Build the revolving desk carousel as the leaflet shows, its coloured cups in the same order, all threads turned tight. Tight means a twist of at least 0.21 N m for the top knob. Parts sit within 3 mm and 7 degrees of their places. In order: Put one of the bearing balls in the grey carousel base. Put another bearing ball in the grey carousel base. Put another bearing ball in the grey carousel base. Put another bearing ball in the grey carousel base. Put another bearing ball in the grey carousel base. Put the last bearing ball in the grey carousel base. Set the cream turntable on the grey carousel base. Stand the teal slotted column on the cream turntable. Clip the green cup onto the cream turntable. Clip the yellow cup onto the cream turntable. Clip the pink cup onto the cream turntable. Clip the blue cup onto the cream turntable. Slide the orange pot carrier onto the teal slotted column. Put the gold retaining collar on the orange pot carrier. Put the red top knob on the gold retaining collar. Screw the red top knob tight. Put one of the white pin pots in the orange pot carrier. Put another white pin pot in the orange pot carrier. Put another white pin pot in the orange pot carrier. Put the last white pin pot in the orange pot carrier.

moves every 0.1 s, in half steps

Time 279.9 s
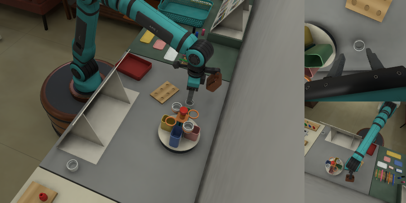C551 R550707426500600500517500599056

R515574525502484498500
R505542509
hold
R498502500500500500500
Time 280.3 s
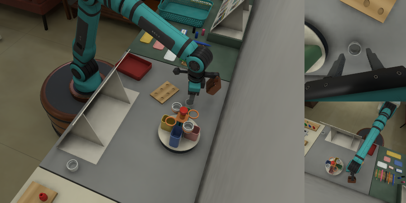C551 R551715428500600500513500599056

R498498500
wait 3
R498496500
hold
hold
R498510500
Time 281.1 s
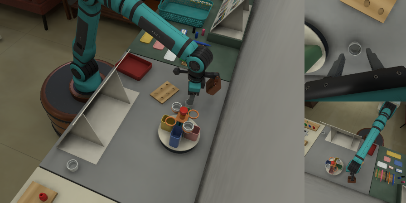C551 R551715428500600500513500599056

R498526498
R498540498
R498542500
R498534502
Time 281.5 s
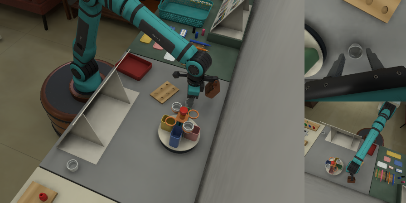C551 R551720427500600500513500599056

R498524502
hold
R500504500
hold
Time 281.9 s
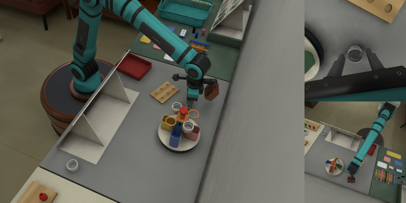C551 R551724428500600500513500599056

R498498500500500500490
hold
hold
hold
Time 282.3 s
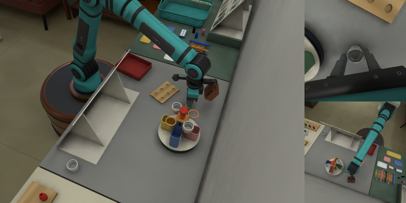C551 R551724428500600500513500599046

R500498502500500500460
R500498502500500500460
R498498500500500500490
R498498500500500500490
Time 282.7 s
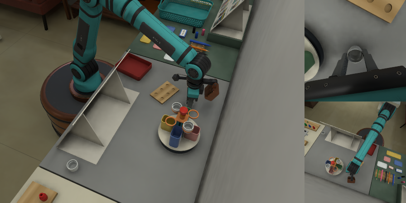C551 R551724428500600500513500599039

R498498500500500500490
hold
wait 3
R498474498
R497446494500498498500
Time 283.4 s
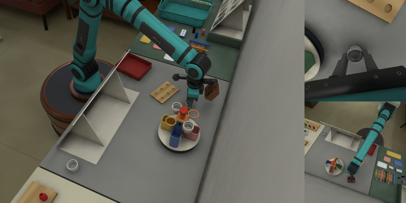C551 R551722427500600500513500599039

R497412476500490498500
R493392459500482500500
R493382434500472500500
R490382421500466500500
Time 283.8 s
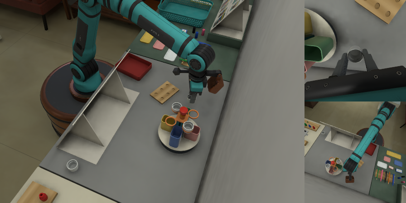C551 R550704420500600500501500600039

R488386410500462500500
R488392402498460500500
R488406397498460500500
R486424397498460502500
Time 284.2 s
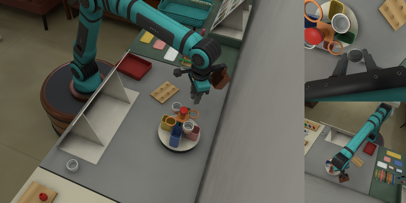C551 R549686403501600500477500597039

R488454410500466502500
R492480430499472502500
R495508456500484500500
R497524480
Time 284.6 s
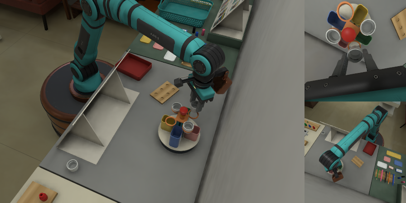C551 R547683391500600500462500593039

R498524495500498500500
hold
hold
hold
R499508502
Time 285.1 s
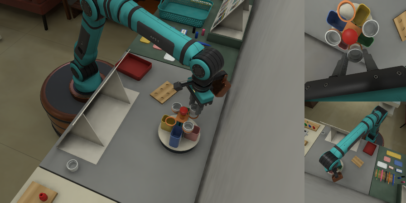C551 R547686390500600500462500592039

R497520501
R497530503
R497532503
R498526504
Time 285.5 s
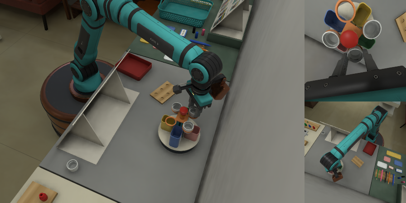C551 R547691390500600501462499592039

R499518502
R499510502
hold
hold
